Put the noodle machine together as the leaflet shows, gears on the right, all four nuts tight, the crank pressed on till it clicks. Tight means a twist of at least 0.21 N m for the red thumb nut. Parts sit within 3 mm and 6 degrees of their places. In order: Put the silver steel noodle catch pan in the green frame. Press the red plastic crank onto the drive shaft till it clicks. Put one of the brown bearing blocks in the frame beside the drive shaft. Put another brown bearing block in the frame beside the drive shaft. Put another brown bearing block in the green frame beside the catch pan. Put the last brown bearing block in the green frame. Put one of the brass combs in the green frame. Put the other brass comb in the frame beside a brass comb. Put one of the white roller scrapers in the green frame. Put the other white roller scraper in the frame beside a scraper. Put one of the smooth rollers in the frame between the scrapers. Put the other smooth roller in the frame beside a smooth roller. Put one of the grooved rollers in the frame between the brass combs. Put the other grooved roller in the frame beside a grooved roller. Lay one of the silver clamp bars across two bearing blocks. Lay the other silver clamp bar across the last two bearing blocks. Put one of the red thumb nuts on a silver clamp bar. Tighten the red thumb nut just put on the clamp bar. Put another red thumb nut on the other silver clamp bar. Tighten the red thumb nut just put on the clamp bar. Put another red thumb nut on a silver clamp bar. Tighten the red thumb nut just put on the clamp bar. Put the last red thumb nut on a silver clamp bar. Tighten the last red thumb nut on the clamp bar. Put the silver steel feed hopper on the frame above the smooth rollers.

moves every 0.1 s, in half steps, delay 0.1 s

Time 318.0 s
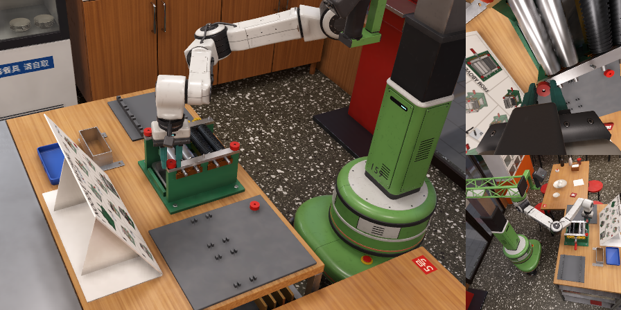C537 R478749561500600500598500522033e502698643

R500498500500492500500
R500498500500452500500
R500498500500408500500e494478505
R500500500498386501500
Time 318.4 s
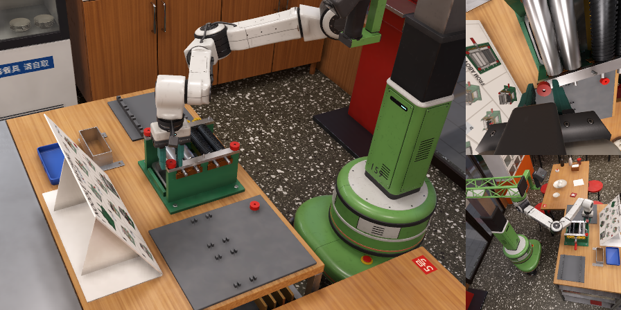C537 R478749561500600500590500543036e502697643

R500498500498388501500e494478505
R502500499500428500500
R500498500500472500500
hold
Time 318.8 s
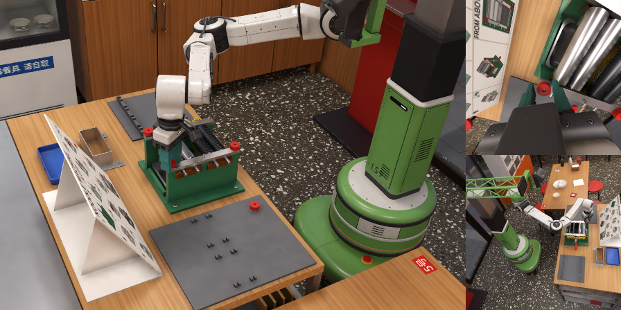C537 R478749561500600500547500588036e500693644

hold
hold
R500500500500500500464
hold
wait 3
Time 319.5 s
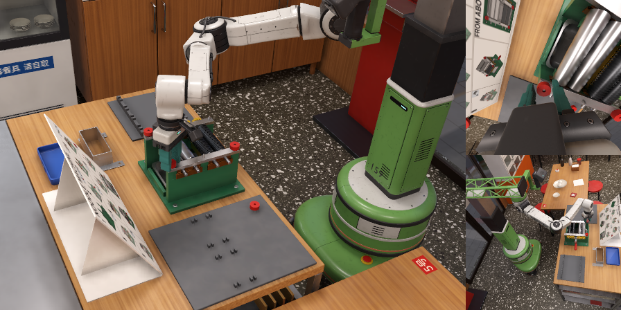C537 R478749561500600500546500589032e500693644

hold
R500500500500506500500
R500500500500516500500
R500500500500522500500
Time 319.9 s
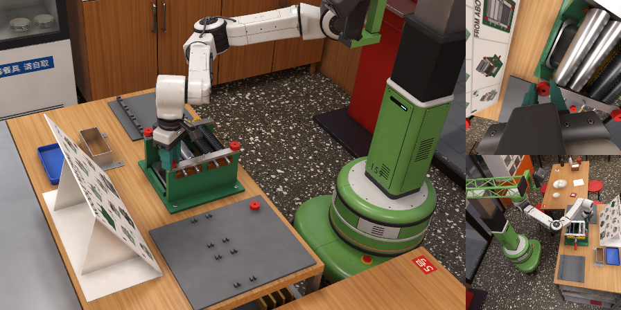C537 R478749561500600500547500588027e500693644

R500500500500522500500
R500500500500518500500
hold
hold
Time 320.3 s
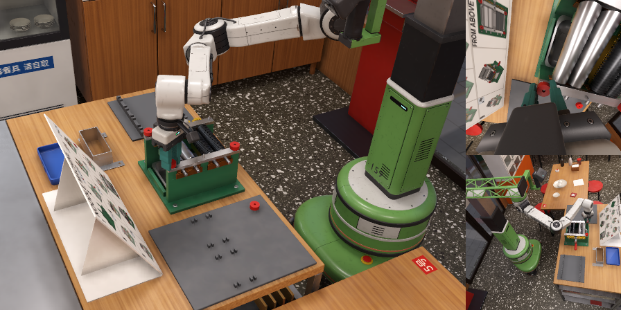C537 R478749561500600500558500581027e501694644

R502498499500502500514
R502498499500502500509
hold
hold
hold
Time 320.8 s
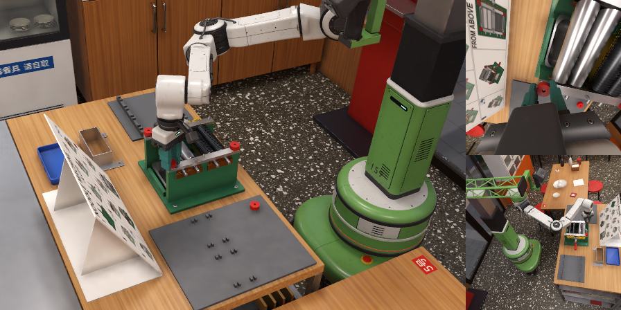C537 R478749561500600500559500581028e501694644

R500500500
R500498500
R500482500
R503464501500498500500e495476503
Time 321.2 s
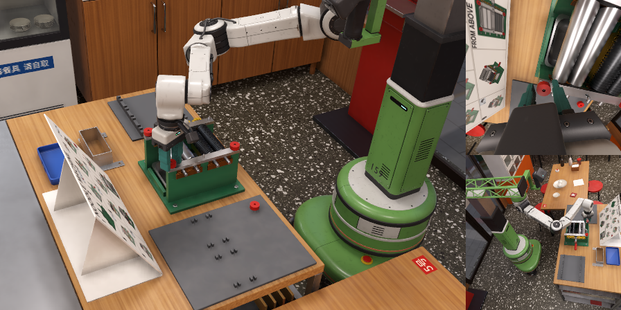C537 R478749561500600500559500580036e501694644

R522452500500482500500e494470505
R548452498500462500500e495472507
R578468494500440500500e497486508
R596486494501424502500e498492505
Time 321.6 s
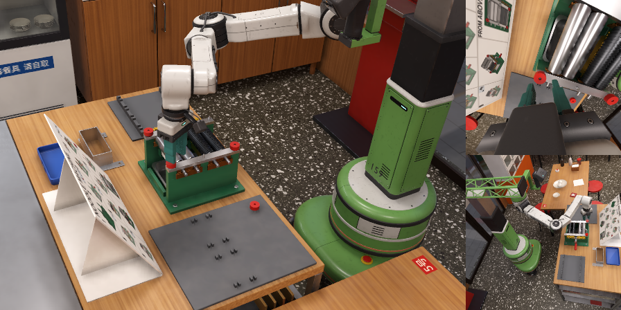C537 R483741560500600500548500588036e500689645

R607498494501414502500e500502500
R609502494500412500500e500500496
R611508493502414499500e501502484
R609514494502414499500e502504477
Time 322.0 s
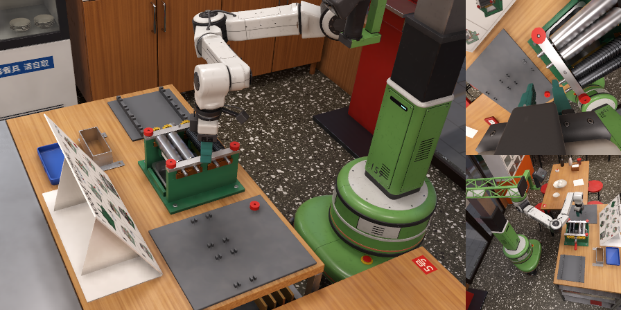C537 R504739559499600499491500600036e499689645

R609530494502414499500e503514471
R605546494501418497500e506522468
R590568492499430498500e510536470
R569584494500446500500e512544476
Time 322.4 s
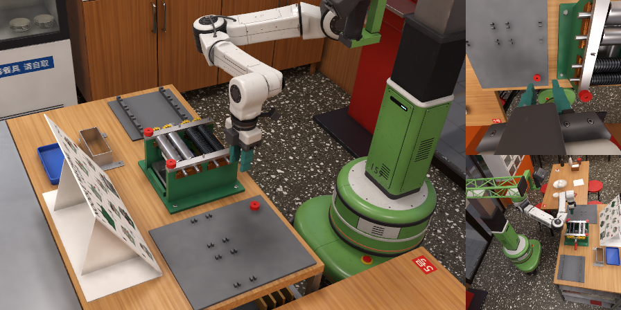C537 R524744558499600500440499580036e500691639

R542586499500466500500e514544484
R520576499500484500500
R507558501500494500500
R503538501
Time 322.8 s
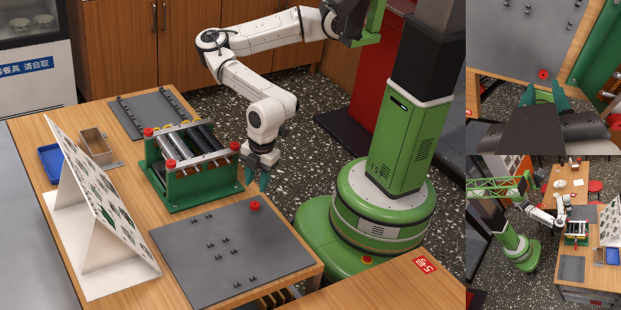C537 R536762557499600500416499554036e503700635

R500522500
R499512498
R500506500
hold
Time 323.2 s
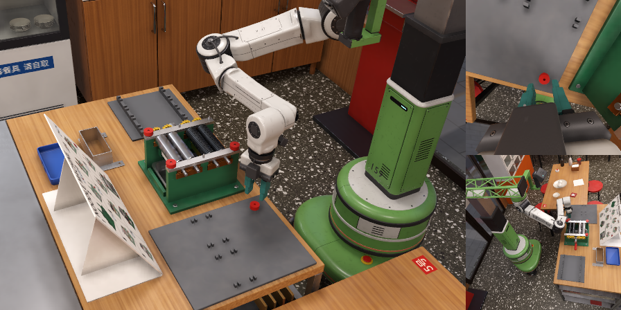C537 R537768556499600500416499554036e504703635

hold
hold
R502514504499498498506
R501532506
